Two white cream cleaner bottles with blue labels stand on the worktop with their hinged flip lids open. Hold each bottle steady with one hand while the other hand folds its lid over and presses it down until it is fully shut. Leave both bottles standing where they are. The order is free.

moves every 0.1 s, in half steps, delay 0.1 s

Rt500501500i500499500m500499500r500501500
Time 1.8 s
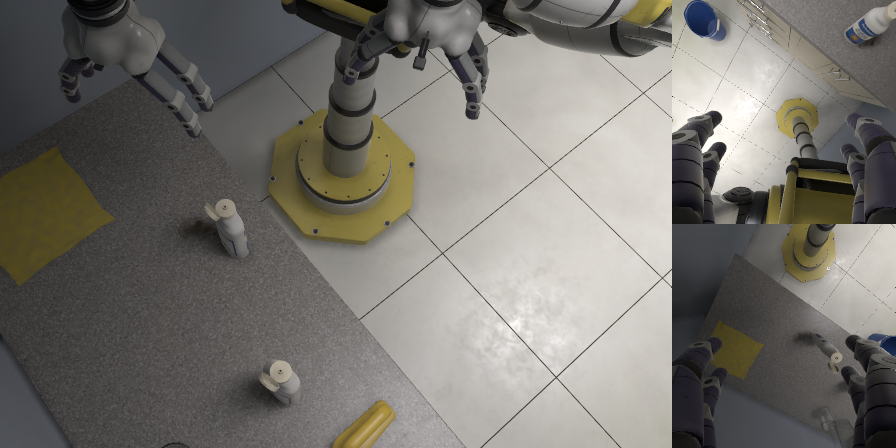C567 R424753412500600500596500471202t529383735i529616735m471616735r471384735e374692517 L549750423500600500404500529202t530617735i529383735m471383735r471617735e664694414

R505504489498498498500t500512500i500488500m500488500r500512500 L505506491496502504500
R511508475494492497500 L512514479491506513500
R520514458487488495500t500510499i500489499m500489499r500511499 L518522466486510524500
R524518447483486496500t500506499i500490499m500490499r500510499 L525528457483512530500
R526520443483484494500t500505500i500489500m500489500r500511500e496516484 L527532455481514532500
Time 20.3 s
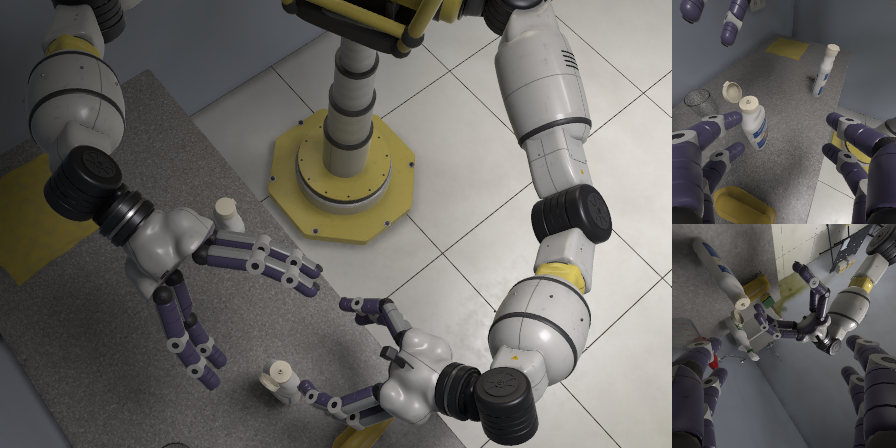C567 R483754307575542450565442549202t529383735i529617735m471616735r471384735e394751461 L516797303430563535542497590140t530583735i529418735m471417735r471582735e630788370

R529484467498508484500e523512487 L474540424488490485500
R521490476499506488500 L480530444491490487500
R511496487 L487520469
R506496495
L498502496
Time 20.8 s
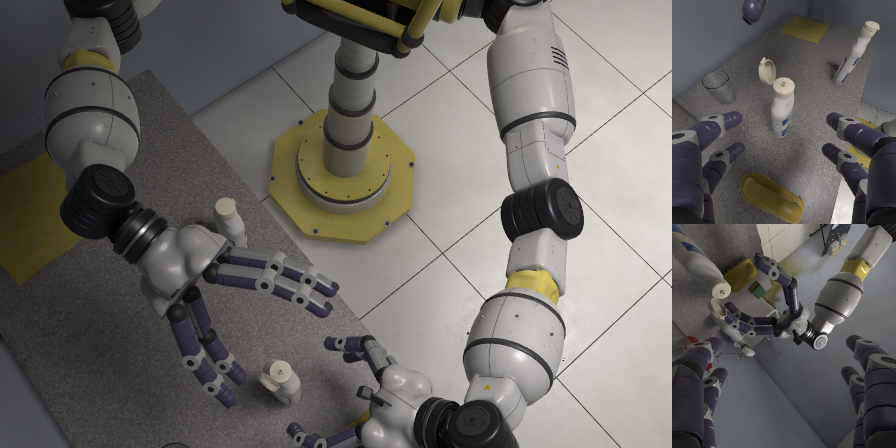C567 R489751301577535447561435546202t529383735i529617735m471616735r471384735e402753457 L511805289434569529538498592140t530583735i529418735m471417735r471582735e612779369

hold
R498500498
hold
L498500500
L498500498
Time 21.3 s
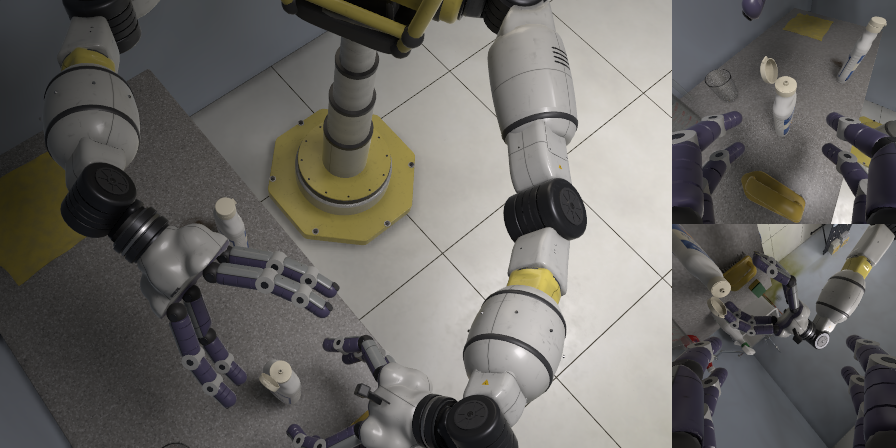C567 R489751300577535446561435546202t529383735i529617735m471616735r471384735e401753457 L511805289434571527537499593140t530583735i529418735m471417735r471582735e614779369

R500500500 L498502498
hold
hold
hold
R502506496 L481520510498498500500t500487500i500512500m500511500r500489500
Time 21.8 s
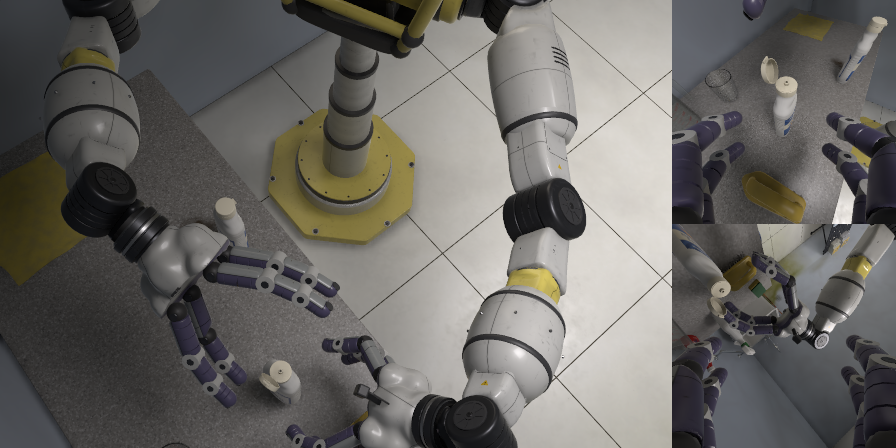C567 R489751301577535446561435546202t529383735i529617735m471616735r471384735e401753457 L510806289434571527537499593140t530583735i529418735m471417735r471582735e614779369

R505514491500502498500 L460542518498496500500
R507520487 L444560524i500512500m500511500r500489500
R504522485 L440564525500496502500t500496500i500512500m500512500r500489500
R505522487502500500500 L444562522i500512500m500512500r500488500
R509522487 L452554519t500496500i500512500m500512500r500488500
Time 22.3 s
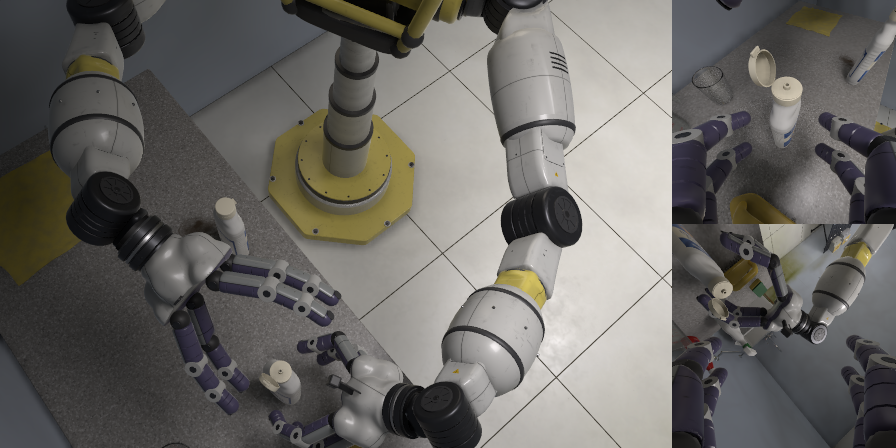C567 R489755298577534445561435545202t529383735i529617735m471616735r471384735e403755456 L499818294434571524534500594109t530569735i529434734m471433735r471567735e615788369

R511522487502502498500 L463540512t500489500i500512500m500512500r500488500
R507524487 L475526509t500488500i500512500m500512500r500488500
R507522491 L489512505t500488500i500512500m500512500r500488500
R509524493 Lt500488500i500512500m500512500r500487500
R510526495 Lt500488500i500512500m500513500r500487500
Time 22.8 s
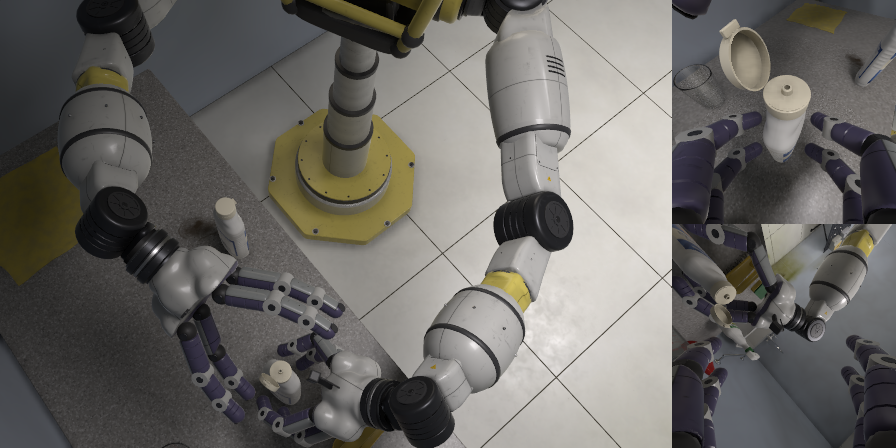C567 R491760295577534445561434544202t529383735i529617735m471616735r471384735e407759454 L492825297434571524534500594076t530554735i529453735m471451735r471549735e614794370

R508526497e496508500 L500500498t500488500i500512500m500513500r500487500
R506524499 Lt500488500i500512500m500513500r500488500
R506524501 Lt500488500i500505500m500506500r500494500
R506522501 Lt500500499i500505500m500501500r500495500
R504516500 Lt500498498i500503498m500507497r500496498
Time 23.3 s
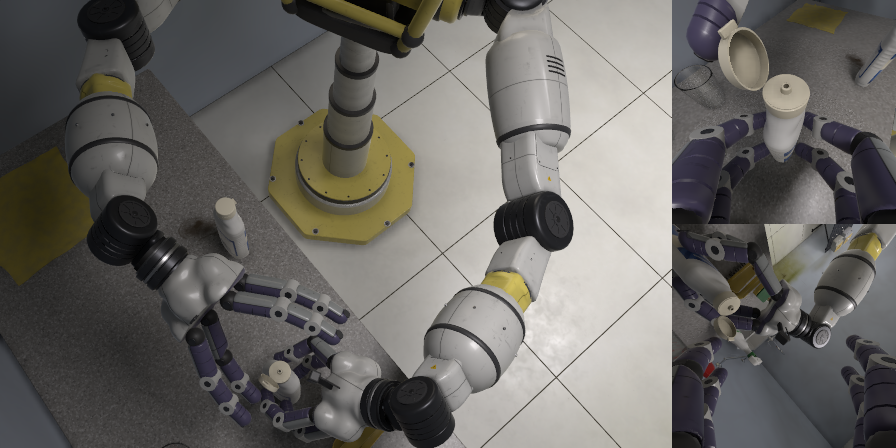C567 R494767295577534445561434544202t529383735i529617735m471616735r471384735e406762454 L492825296433571524534500594045t530538735i529468735m471464735r471532735e614795370

Lt500495498i500508497m500513496r500491497
Lt500489497i500511496m500515495r500488495
Lm500514496r500489496
Li500508498
hold
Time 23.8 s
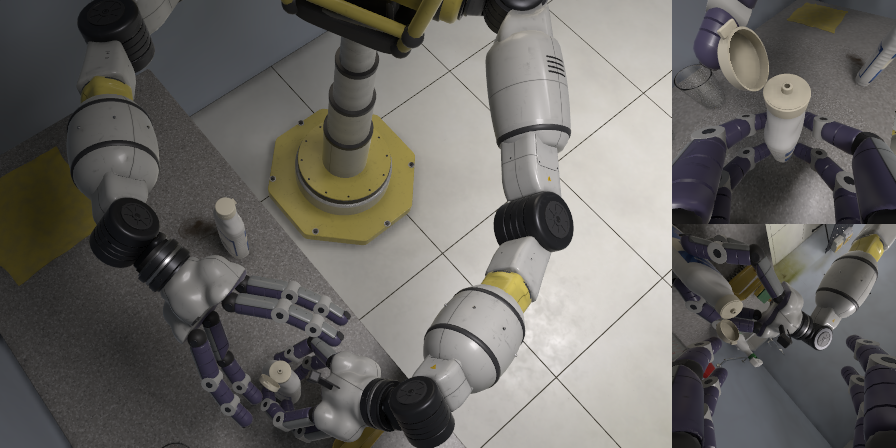C567 R494769294577534445561434544202t529383735i529617735m471616735r471384735e406763454 L492826296433571524534500594040t530538734i529472733m471467734r471529733e614795370

hold
L502496502
L504496502
hold
R500500502 L502496500
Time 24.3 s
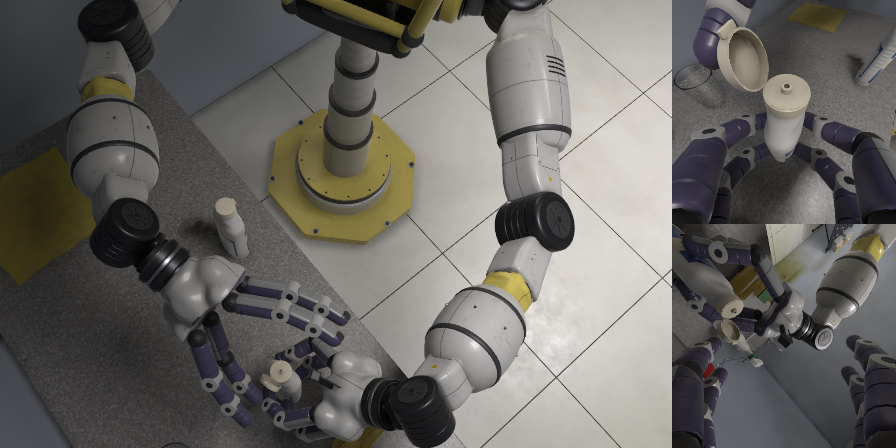C567 R494769294577534445561434544202t529383735i529617735m471616735r471384735e406763454 L492826296433571524534500594040t530538734i529472733m471467734r471529733e614795370

hold
hold
R509496507
R518492514
R522488520502500500500
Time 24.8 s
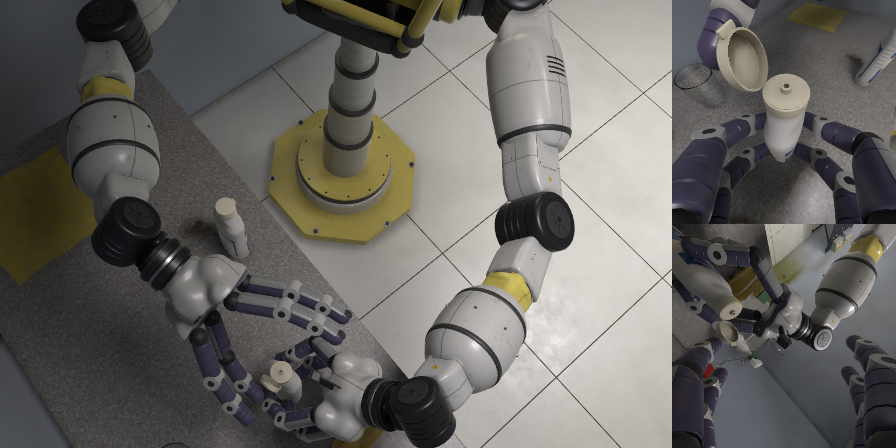C567 R495768295577534445561434544202t529383735i529617735m471616735r471384735e405763454 L492826296433571524534500594041t530538734i529472733m471467734r471529733e614795370

R521488522
R519486522500498500500
R517486524e481488510
R517490526e479486510
R517494526
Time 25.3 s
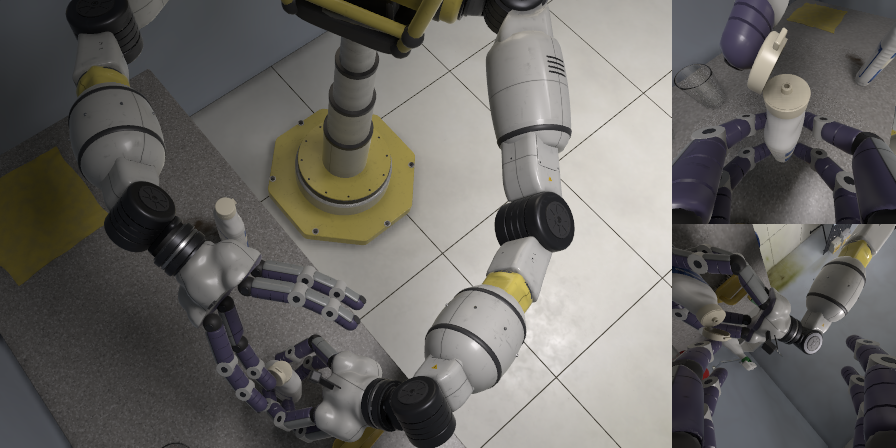C567 R500765301577534445561434544202t529383735i529617735m471616735r471384735e401761456 L492825296433571524534500594040t530538734i529472733m471467734r471529733e614795370

R517504526
R517508524
R512512521 Li500508497r500491497
R512512515
R505514506
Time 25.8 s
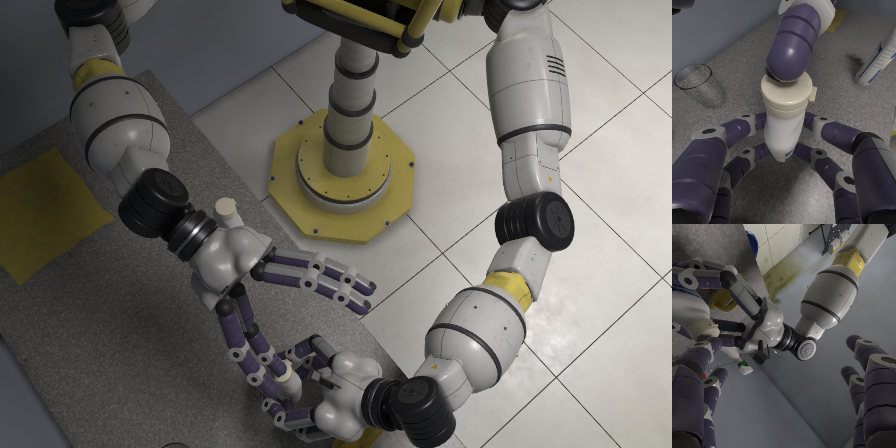C567 R504766307576534445561434544202t529384735i529617735m471616735r471384735e395760459 L492825296433571524534500594040t530538734i529473733m471467734r471529733e614795370

R504514502
R502514500
hold
Rt503496498
Rt503495498
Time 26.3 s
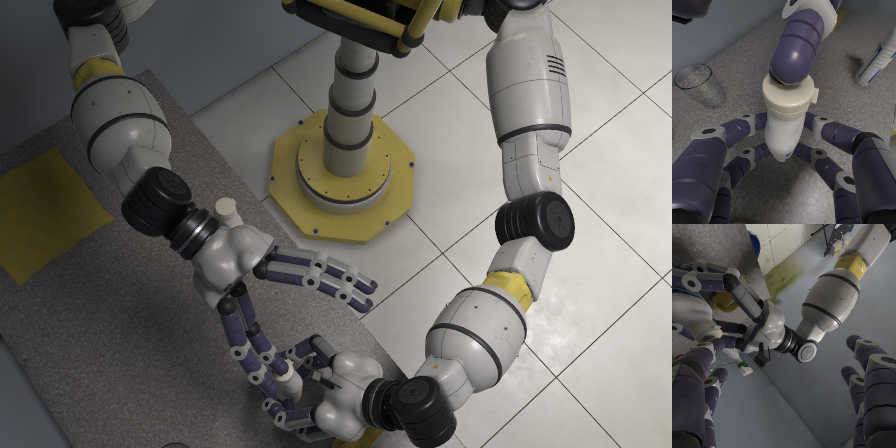C567 R505767307576535445562435545202t528387736i529617735m471616735r471384735e394760459 L492825296433571524534500594040t530538734i529473733m471467734r471529733e614795370

R502506500t504494497 Lt500493498i500506498m500510497r500493498
R502494500 Lt500498499i500502499m500503499r500498499
R500480500t503494498 Lt500501500i500499500m500499500r500501500
R496464500t502495499e508480497 Lt500503500i500497500m500497500r500503500
R492450503t499500500 L504494500t500505500i500495500m500495500r500505500
